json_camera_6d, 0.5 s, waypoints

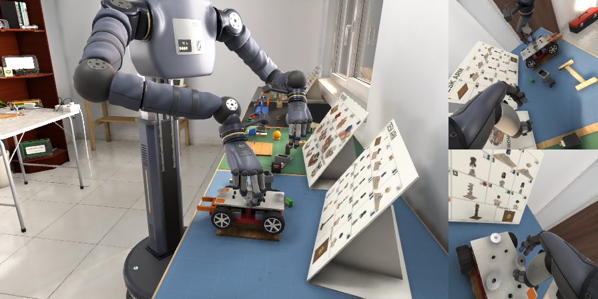R 62 115 752, -1 94 33, 41 30 -86, 38, tips 15 21 125, 24 73 126, 6 73 125, -10 40 66, -21 39 60. L 232 -24 1039, 0 94 33, 7 -33 94, 37, tips 14 -20 125, 23 -73 125, 7 -73 125, -10 -40 66, -21 -39 59. Base. Camera 1216, 0 -94 -33
{"right": {"position": [0.062, 0.115, 0.752], "rotation": [0.912, -0.130, 0.388, 0.410, 0.302, -0.861], "gripper": 0.038, "thumb": [0.015, 0.021, 0.125], "index": [0.024, 0.073, 0.126], "middle": [0.006, 0.073, 0.125], "ring": [-0.010, 0.040, 0.066], "little": [-0.021, 0.039, 0.060]}, "left": {"position": [0.232, -0.024, 1.039], "rotation": [-0.998, -0.019, 0.065, 0.068, -0.329, 0.942], "gripper": 0.037, "thumb": [0.014, -0.020, 0.125], "index": [0.023, -0.073, 0.125], "middle": [0.007, -0.073, 0.125], "ring": [-0.010, -0.040, 0.066], "little": [-0.021, -0.039, 0.059]}, "base": [0.000, 0.000, 0.000]}

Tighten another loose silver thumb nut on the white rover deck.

{"right": {"position": [0.059, 0.116, 0.752], "rotation": [0.240, -0.320, 0.916, 0.971, 0.083, -0.225], "gripper": 0.038, "thumb": [0.015, 0.021, 0.125], "index": [0.024, 0.073, 0.126], "middle": [0.006, 0.073, 0.125], "ring": [-0.010, 0.040, 0.066], "little": [-0.021, 0.039, 0.060]}, "left": {"position": [0.232, -0.025, 1.039], "rotation": [-0.998, -0.018, 0.066, 0.068, -0.329, 0.942], "gripper": 0.037, "thumb": [0.015, -0.020, 0.125], "index": [0.023, -0.073, 0.125], "middle": [0.007, -0.073, 0.125], "ring": [-0.010, -0.040, 0.066], "little": [-0.021, -0.039, 0.060]}, "base": [0.000, 0.000, 0.000]}
